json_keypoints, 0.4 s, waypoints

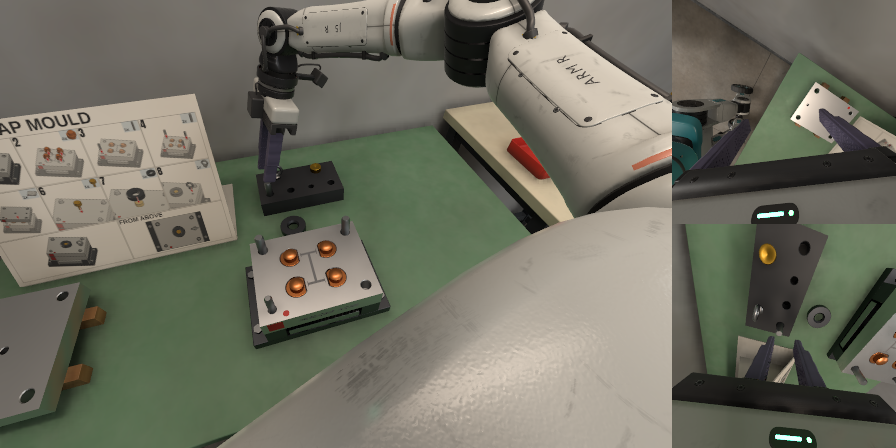R 618 -194 121, 4 28 -96, -99 17 1, 36. L 370 330 271, 0 0 -100, 93 36 0, 128. Base. Head -34 50. Camera 134 -43 526, 53 -36 -77, -56 -83 0
{"right": {"points": [613.4, -227.3, 235.7, 645.7, -198.3, 120.4, 590.6, -188.9, 120.9]}, "left": {"points": [369.6, 330.4, 390.8, 439.1, 357.3, 271.1, 301.2, 303.6, 270.5]}, "base": [0.0, 0.0, 0.000], "head": [-0.598, 0.880]}

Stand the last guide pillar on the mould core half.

{"right": {"points": [621.6, -226.1, 232.2, 657.2, -197.5, 117.7, 602.5, -185.6, 117.4]}, "left": {"points": [369.4, 330.5, 390.9, 438.8, 357.3, 271.1, 300.9, 303.5, 270.7]}, "head": [-0.596, 0.880]}
